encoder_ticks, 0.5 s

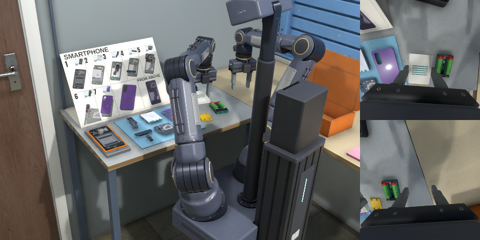R joints -19 -8 -27 100 -23 84 18, 326 -366 83, 0 1 -100, -42 -91 -1, 60. L joints -48 46 12 65 -22 84 37, 386 -171 78, 8 -3 -100, -42 -91 -1, 57. Torso joints 277. Base. Camera -664 972 808, 63 -61 -48, -69 -72 1
1834,1958,1738,3186,1783,3008,2254,60,1496,2567,2185,2786,1794,3006,2473,57,277,0,0,2048

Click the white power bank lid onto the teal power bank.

1895,1974,1649,3120,1792,3001,2093,60,1452,2612,2184,2753,1791,2993,2515,47,277,0,0,2048
